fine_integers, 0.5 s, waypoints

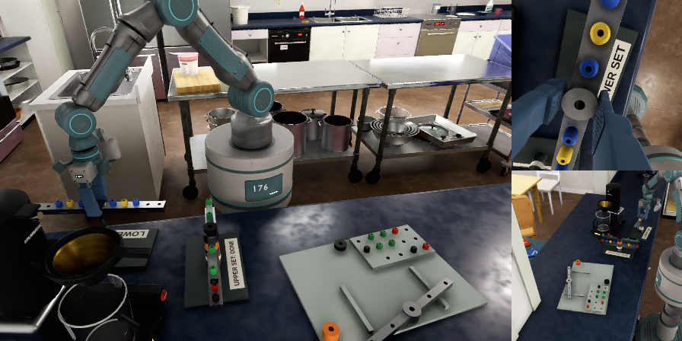R 251 -524 157, 0 0 -100, -94 33 0, 39. Base. Camera 1120 -377 720, -81 29 -52, 34 94 -1
25121,-52419,15743,-18116,25621,28,3861,0,0,0

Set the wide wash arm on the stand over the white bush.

25104,-52360,14190,-18059,25630,-26,2887,22,16,0
